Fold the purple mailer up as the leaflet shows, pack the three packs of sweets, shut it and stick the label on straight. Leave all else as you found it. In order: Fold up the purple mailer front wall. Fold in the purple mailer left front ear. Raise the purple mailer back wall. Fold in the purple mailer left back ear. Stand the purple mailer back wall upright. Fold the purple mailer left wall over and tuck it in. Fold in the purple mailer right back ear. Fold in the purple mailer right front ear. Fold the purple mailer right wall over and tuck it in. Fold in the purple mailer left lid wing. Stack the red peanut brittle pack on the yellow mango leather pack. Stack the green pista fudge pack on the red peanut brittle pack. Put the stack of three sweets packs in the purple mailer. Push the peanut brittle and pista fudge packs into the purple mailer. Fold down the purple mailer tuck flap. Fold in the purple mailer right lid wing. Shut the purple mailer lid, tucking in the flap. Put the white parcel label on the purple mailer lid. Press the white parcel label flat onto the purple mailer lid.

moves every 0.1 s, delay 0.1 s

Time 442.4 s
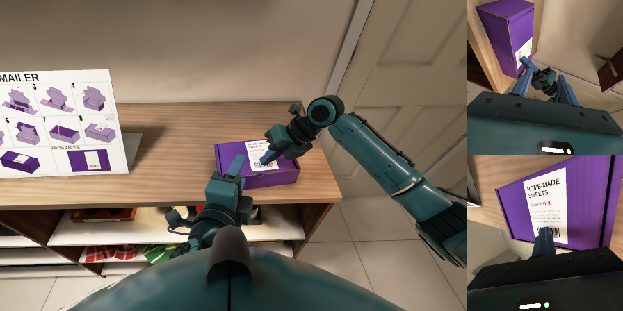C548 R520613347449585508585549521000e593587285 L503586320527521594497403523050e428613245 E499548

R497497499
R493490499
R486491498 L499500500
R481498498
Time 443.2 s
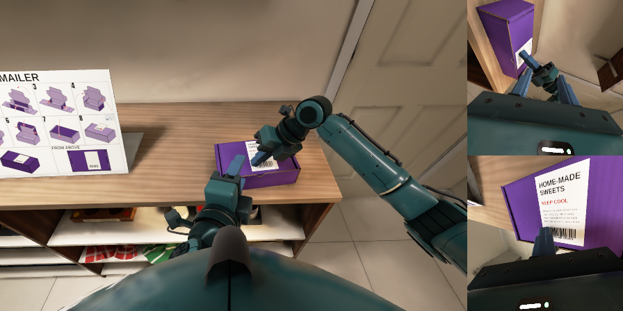C548 R514613346448585508584549521000e589588287 L503586320527521594497403523050e427613245 E499548

R500497504
R499489509
R497491520
R496499527
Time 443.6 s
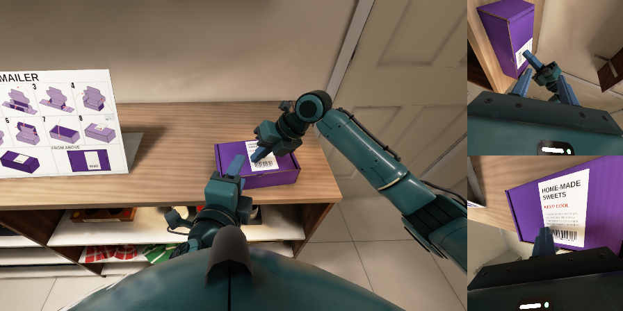C548 R513610349449585508585549521000e588586289 L503587320527521594497403523050e427613245 E499548

R497508520
R499512507
R500509500
R501504500
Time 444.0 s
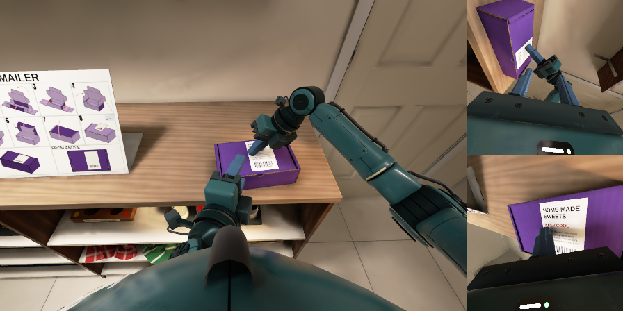C548 R512613356448585508584549521000e583585293 L503586320527521594497403523050e428613245 E499548

R500497503
R499491508
R497492519
R496499527
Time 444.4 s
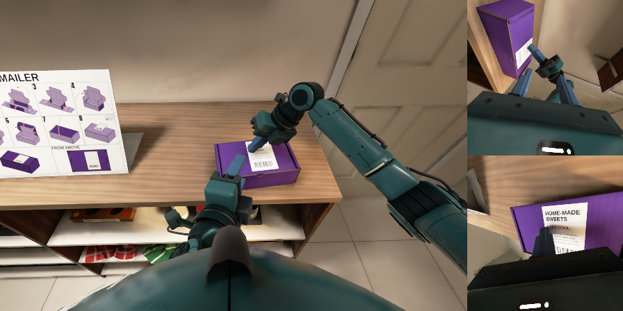C548 R512611358449585508585549521000e582584294 L503587320527521594497403523050e427613245 E499548

R497507519
R500511507
R501508500
R502504500
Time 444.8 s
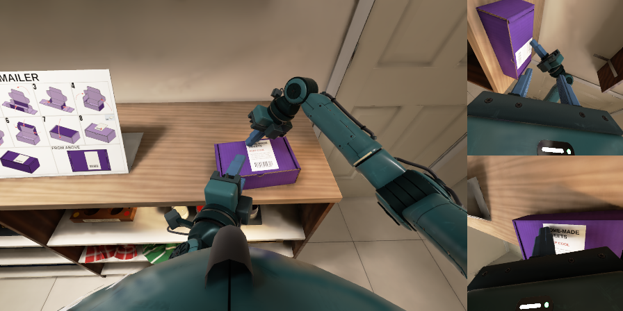C548 R511613365448585508584549521000e577581298 L503586320527521594497403523050e428613245 E499548

R506498500 L500501501
R513492501
R528493504
R537499506
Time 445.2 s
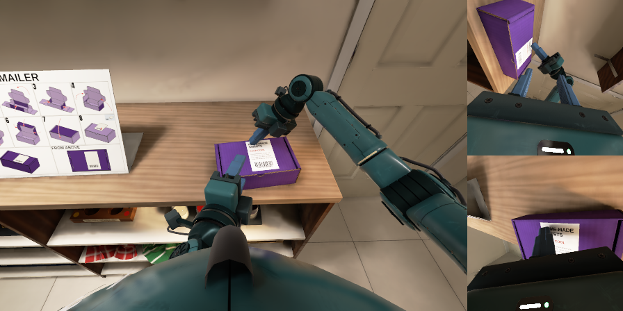C548 R515610365449585508585549521000e579580298 L503587320527521594497403523050e428613245 E499548

R526508504
R509511501
R500507500
R500504499
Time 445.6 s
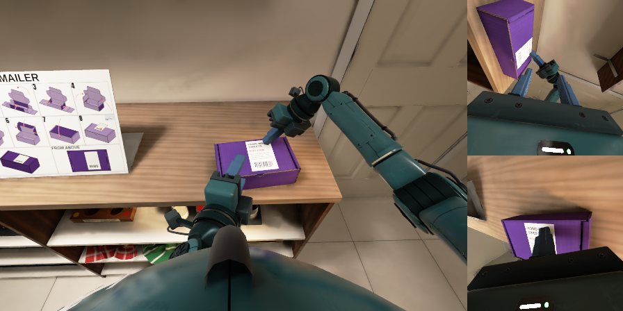C548 R524613367448585508584549521000e584580296 L503586320527521594497403523050e428613245 E499548

R500498496
R501492491
R502493480e516503490
R503499472
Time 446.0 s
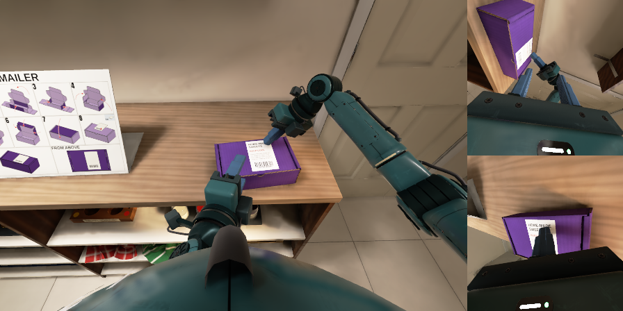C548 R525610362449585508585549521000e588581294 L503587320527521594497403523050e428613245 E499548

R503508480
R501512494
R499509500
R499504499
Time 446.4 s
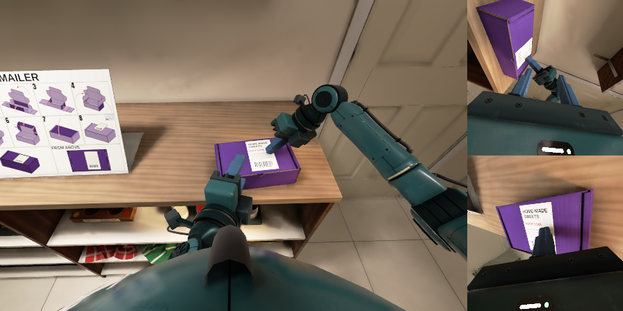C548 R525613357449585508585549521000e591583290 L503586320527521594497403523050e428613245 E499548

R500497496
R501491491
R502492480
R503499473
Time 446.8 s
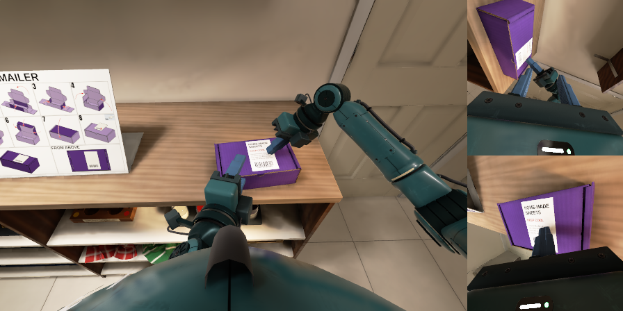C548 R526610353449586508585549521000e594583288 L503586320527521594497403523050e428613245 E499548

R503509481
R501513494
R500510499
hold
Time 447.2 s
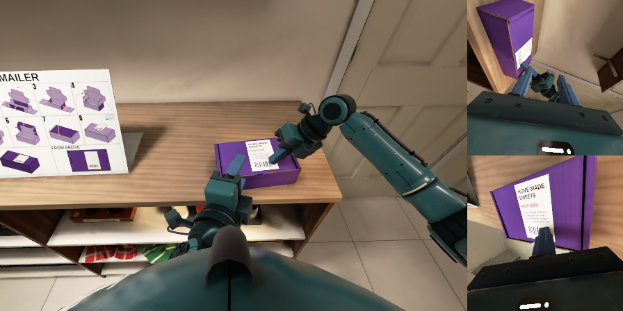C548 R527613348448585508585549521000e596586284 L503586320527521594497403523050e428613245 E499548

hold
R501491501
R503476502499500500540
R508461506500500500540
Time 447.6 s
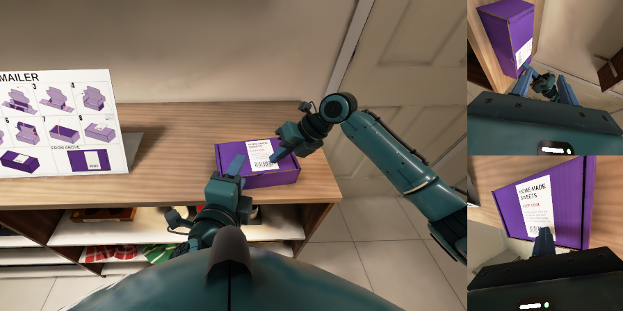C548 R527610348449585508585549521000e596585284 L503586320527521594497403523050e428613245 E499548

R513455509500500500540
R515456510500500500540
R515460511500500500533
R512470509
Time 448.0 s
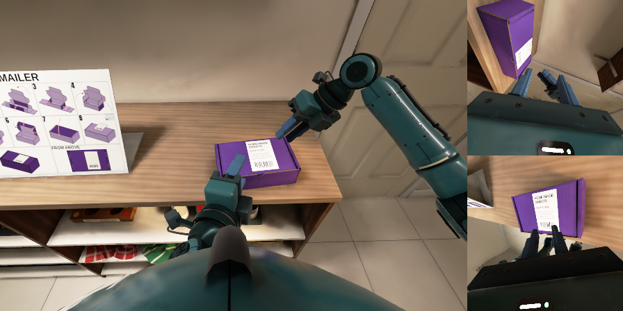C548 R533592352449585508585549521031e598578289 L503586320527521594497403523050e428613245 E499548

R508481506
R504492502
hold
R500500500
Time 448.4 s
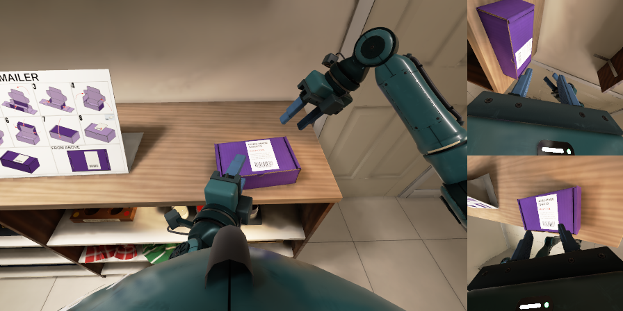C548 R536584354448585508585549521050e598573293 L503586320527521594497403523050e428613245 E499548

hold
hold
hold
hold
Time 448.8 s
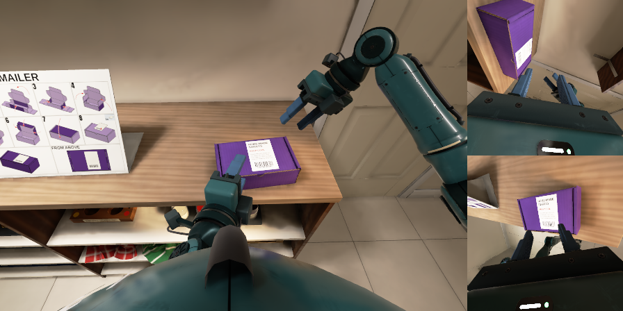C548 R536584354448585508585549521050e598573293 L503586320527521594497403523050e428613245 E499548

R500500500
hold
hold
hold
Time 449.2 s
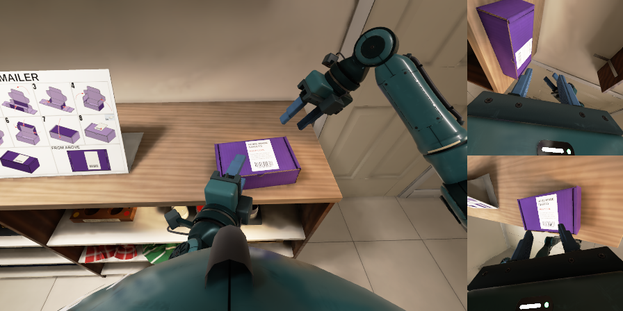C548 R536584354448585508585549521050e598573293 L503586320527521594497403523050e428613245 E499548

done
